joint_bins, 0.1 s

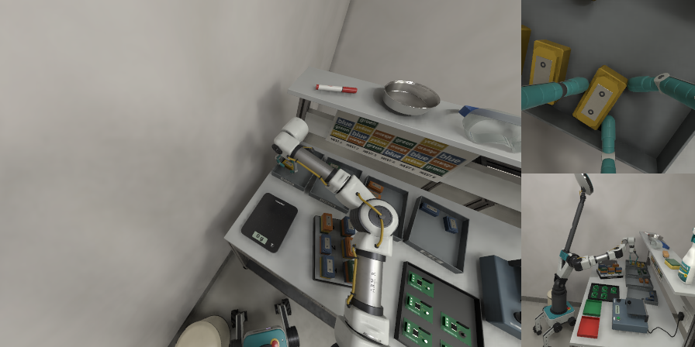R joints 130 29 -103 69 98 -91 -92, 827 -249 19, 18 -10 -98, -63 75 -19, 45, tips 0 -30 200, 26 15 199, -24 14 200. Torso joints 141. Base. Camera 315 -18 736, 56 -9 -82, -16 -99 0

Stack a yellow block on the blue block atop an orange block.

129 128 129 127 128 127 127 47 128 130 127 125 126 127 131 126 127 128 128 128 128
